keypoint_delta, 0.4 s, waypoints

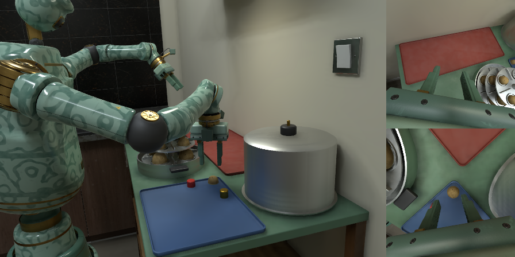R 35 324 871, -1 100 0, 97 1 -24, 45. L -72 132 1323, 62 77 -13, -22 1 -98, 44. Base. Camera 399, -2 24 97, 100 6 0

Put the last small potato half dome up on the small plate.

R505508495503500501503499500 L500500500 B500500500
